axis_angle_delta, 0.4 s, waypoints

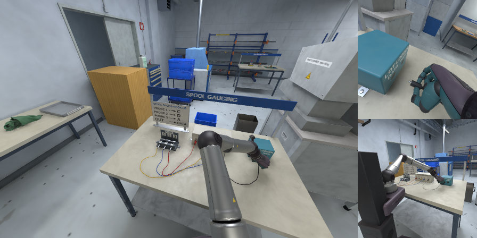R 529 -410 42, 28 -12 -95, -37 -93 0, 3, tips 18 34 106, 18 58 108, 6 45 63, -10 42 56, -22 42 51. Base. Camera 32 150 747, 83 -3 -55, -3 -100 0

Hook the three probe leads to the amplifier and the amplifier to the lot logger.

position: 0.7 -0.2 -0.3; rotation: 0.04 -0.30 0.95 0.5; gripper: 0.0; thumb: 0.1 0.9 -0.5; index: 0.2 -1.2 -0.7; middle: 0.0 -0.1 0.0; ring: 0.0 -0.1 0.1; little: 0.0 0.0 0.0
base: 0.0 0.0 0.0
